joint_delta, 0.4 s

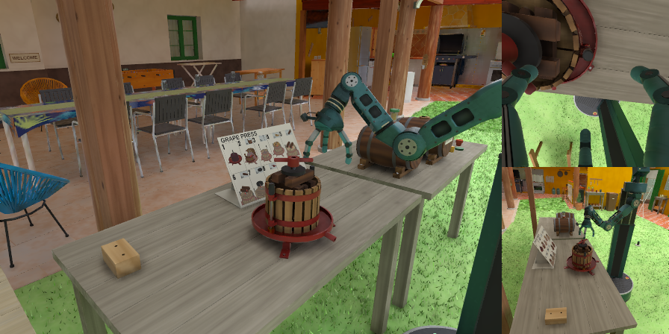R joints 64 42 94 37 -109 140, 355 -421 265, 1 -1 -100, -100 6 -1, 137, tips 0 -79 153, 66 38 152, -65 38 152. Torso joints 686. Base. Camera 1058 447 619, -41 -85 -34, -90 44 -1

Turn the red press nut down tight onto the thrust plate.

R414505488454534550498t500504500i500500500m500500500 B500500500
